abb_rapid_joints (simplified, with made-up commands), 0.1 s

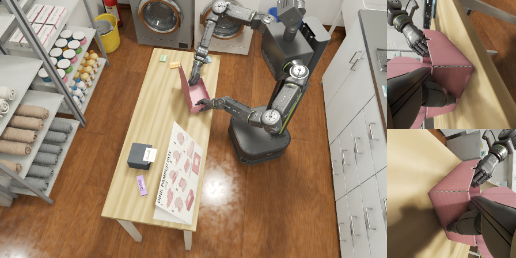R joints 94 47 -119 102 67 -16 -29, 573 -128 24, 61 -4 -79, 3 100 -3, 4, tips 10 43 103, 17 60 105, 3 61 104, -11 61 102, -23 61 92. L joints 81 47 -102 105 51 -28 -19, 567 103 22, 61 8 -79, -9 100 3, 5, tips 8 -42 103, 17 -58 105, 3 -59 104, -10 -60 102, -22 -71 93. Torso joints 695. Base. Camera 887 1046 1448, -14 -50 -86, -96 27 1
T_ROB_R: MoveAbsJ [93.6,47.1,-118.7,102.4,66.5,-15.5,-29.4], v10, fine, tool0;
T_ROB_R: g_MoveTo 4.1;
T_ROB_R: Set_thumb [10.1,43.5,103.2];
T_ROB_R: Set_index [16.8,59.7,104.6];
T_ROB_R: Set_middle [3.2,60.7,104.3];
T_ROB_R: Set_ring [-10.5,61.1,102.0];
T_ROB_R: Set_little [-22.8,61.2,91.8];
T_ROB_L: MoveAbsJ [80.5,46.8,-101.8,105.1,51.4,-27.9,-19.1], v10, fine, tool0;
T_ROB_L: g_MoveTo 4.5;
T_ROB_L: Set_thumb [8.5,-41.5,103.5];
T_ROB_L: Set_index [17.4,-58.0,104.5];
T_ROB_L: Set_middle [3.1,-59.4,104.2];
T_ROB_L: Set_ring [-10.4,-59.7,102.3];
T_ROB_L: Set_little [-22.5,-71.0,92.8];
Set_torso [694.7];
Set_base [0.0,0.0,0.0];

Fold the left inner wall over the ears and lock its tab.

T_ROB_R: MoveAbsJ [91.2,49.3,-116.7,103.2,61.9,-16.2,-26.6], v100, fine, tool0;
T_ROB_R: g_MoveTo 0.0;
T_ROB_R: Set_thumb [16.8,70.6,87.9];
T_ROB_R: Set_index [16.7,47.2,101.5];
T_ROB_R: Set_middle [3.3,54.4,102.5];
T_ROB_R: Set_ring [-10.4,58.0,101.4];
T_ROB_R: Set_little [-22.8,59.6,91.8];
T_ROB_L: MoveAbsJ [80.5,43.9,-102.3,102.7,52.8,-26.3,-20.8], v150, fine, tool0;
T_ROB_L: g_MoveTo 0.0;
T_ROB_L: Set_thumb [15.8,-68.6,89.0];
T_ROB_L: Set_index [17.1,-49.8,102.2];
T_ROB_L: Set_middle [3.1,-55.8,103.0];
T_ROB_L: Set_ring [-10.4,-55.9,101.1];
T_ROB_L: Set_little [-23.0,-73.6,91.8];
